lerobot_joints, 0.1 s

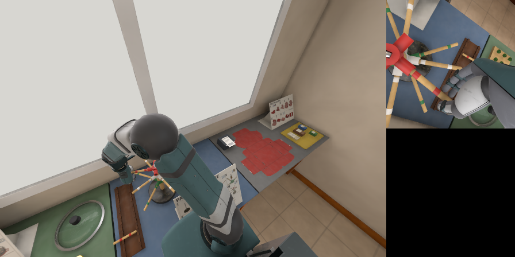R joints -35 29 107 39 -131, 493 256 308, 64 -11 -76, -73 23 -65, 18, tips 15 30 125, 24 62 126, 7 62 125. Torso joints 768. Base. Camera 13 133 966, 65 -35 -67, -48 -88 0
{"j1.pos": -34.7, "j2.pos": 28.9, "j3.pos": 107.1, "j4.pos": 38.8, "j5.pos": -131.0, "grip.pos": 18, "thumb_x.pos": 15.4, "thumb_y.pos": 29.6, "thumb_z.pos": 124.7, "index_x.pos": 23.8, "index_y.pos": 62.1, "index_z.pos": 125.6, "middle_x.pos": 6.6, "middle_y.pos": 62.0, "middle_z.pos": 125.2, "t1.pos": 767.6, "forward.pos": 0.0, "left.pos": 0.0, "turn_left.pos": 0.0}

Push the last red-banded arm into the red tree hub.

{"j1.pos": -34.7, "j2.pos": 28.9, "j3.pos": 107.0, "j4.pos": 38.9, "j5.pos": -131.1, "grip.pos": 20, "thumb_x.pos": 15.4, "thumb_y.pos": 30.1, "thumb_z.pos": 124.7, "index_x.pos": 23.7, "index_y.pos": 64.5, "index_z.pos": 125.8, "middle_x.pos": 6.6, "middle_y.pos": 64.4, "middle_z.pos": 125.3, "t1.pos": 767.6, "forward.pos": 0.0, "left.pos": 0.0, "turn_left.pos": 0.0}
